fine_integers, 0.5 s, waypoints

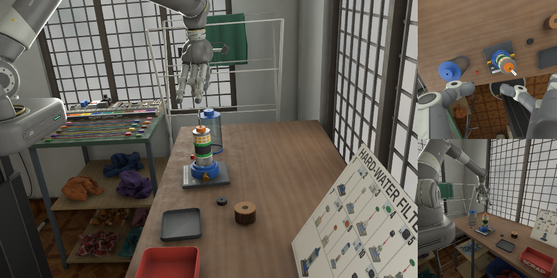R 568 311 1119, 0 -1 -100, -10 -100 1, 48, tips 0 -36 157, 30 125 157, 0 35 160, -30 124 157. Base. Camera 844 -839 1437, -21 90 -38, 98 19 -8
56826,31083,111866,31308,-1554,43,4795,0,-3621,15738,3034,12518,15654,0,3504,16005,-3034,12437,15729,0,0,0

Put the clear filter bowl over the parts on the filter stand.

56184,38237,109212,28780,12558,23,4875,0,-3647,15788,3034,12476,15724,0,3529,16052,-3034,12368,15790,-7,0,15
